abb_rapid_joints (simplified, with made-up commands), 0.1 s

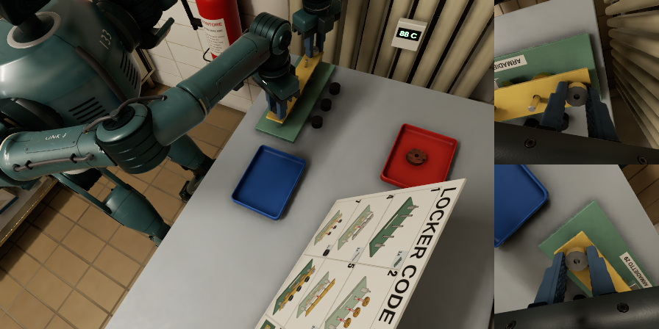R joints 101 -18 -97 59 -76 87 14, 425 172 77, 0 0 -100, -88 48 0, 25. L joints 99 72 -94 100 94 -94 -1, 435 392 76, -1 0 -100, 49 87 0, 23. Torso joints 269. Base. Camera 650 -254 655, -33 39 -86, 89 44 -14
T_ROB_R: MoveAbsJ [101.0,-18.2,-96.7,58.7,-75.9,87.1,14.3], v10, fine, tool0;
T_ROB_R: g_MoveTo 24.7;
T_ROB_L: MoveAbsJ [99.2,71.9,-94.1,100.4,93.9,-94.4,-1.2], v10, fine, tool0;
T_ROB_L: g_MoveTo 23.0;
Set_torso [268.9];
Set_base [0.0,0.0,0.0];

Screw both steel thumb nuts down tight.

T_ROB_R: MoveAbsJ [101.7,-18.5,-97.8,58.2,-74.6,86.5,35.2], v50, fine, tool0;
T_ROB_R: g_MoveTo 0.0;
T_ROB_L: MoveAbsJ [97.8,72.2,-92.3,100.1,94.0,-94.8,-27.2], v80, fine, tool0;
T_ROB_L: g_MoveTo 0.0;
Set_base [0.0,0.2,0.0];
